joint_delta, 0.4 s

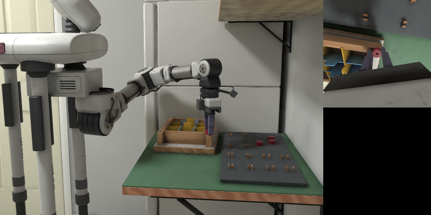R joints -74 105 71 117 68 99 -67, 632 88 967, 0 0 -100, 34 -94 0, 24. Torso joints 535. Base. Camera 654 -1289 1303, -14 97 -18, 99 14 -1

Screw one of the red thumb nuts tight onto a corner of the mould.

R506483490500510517627494 B500500500
